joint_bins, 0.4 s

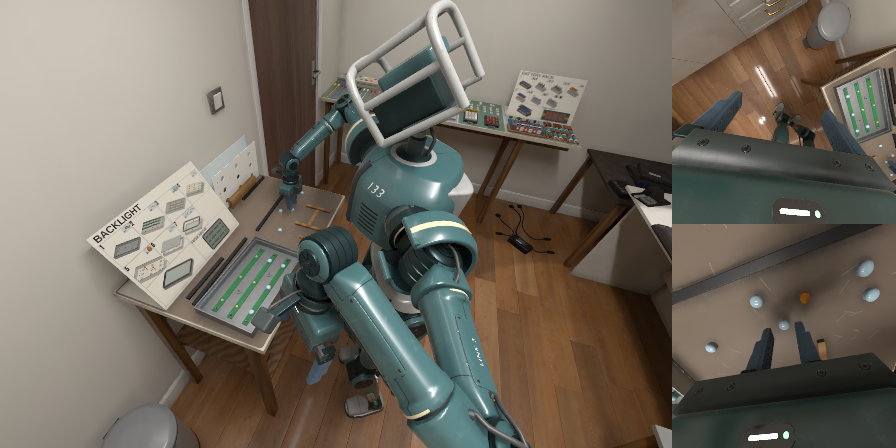R joints 21 86 -58 109 73 -57 56, 304 -445 38, 0 0 -100, -50 -87 0, 31. L joints 110 84 -75 136 -76 109 -104, 303 330 385, 22 9 -97, 38 -92 0, 110. Torso joints 489. Base. Camera 297 562 884, -13 -71 -69, -99 13 5

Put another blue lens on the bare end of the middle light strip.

125 122 126 122 123 131 128 71 128 128 128 128 128 128 128 255 128 128 128 128
